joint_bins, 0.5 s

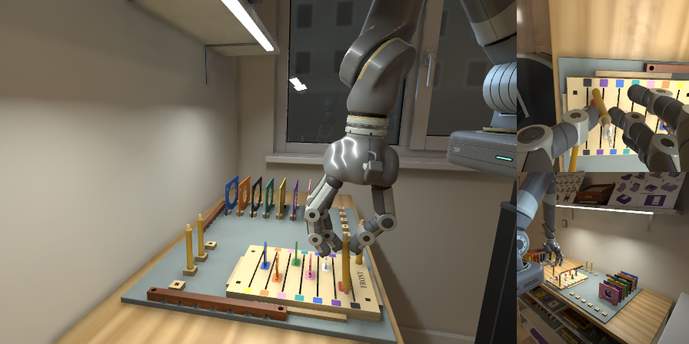R joints 2 30 29 123 -44 36 58, 488 173 149, 8 -2 -100, 97 -24 8, 7, tips 0 -15 175, 30 37 178, 0 15 180, -30 37 178. Torso joints 834. Base. Camera 652 612 361, -3 -98 -21, -100 3 1

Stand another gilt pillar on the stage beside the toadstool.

122 115 128 153 125 112 151 0 128 128 128 128 128 128 128 128 128 128 128 128 128 128 128 128
